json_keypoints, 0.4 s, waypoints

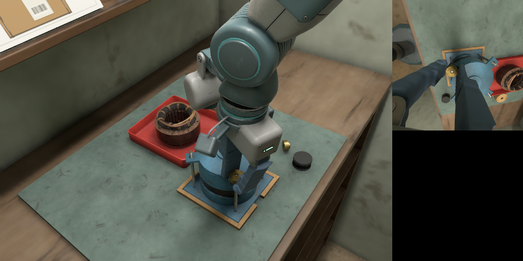R 481 -184 122, 10 -9 -99, 72 -68 14, 23. Camera 412 180 545, 25 -70 -66, -96 -28 -6
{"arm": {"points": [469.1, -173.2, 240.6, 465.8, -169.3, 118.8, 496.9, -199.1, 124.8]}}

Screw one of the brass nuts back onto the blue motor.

{"arm": {"points": [471.8, -170.6, 240.2, 473.1, -178.0, 120.0, 474.3, -197.7, 122.9]}}
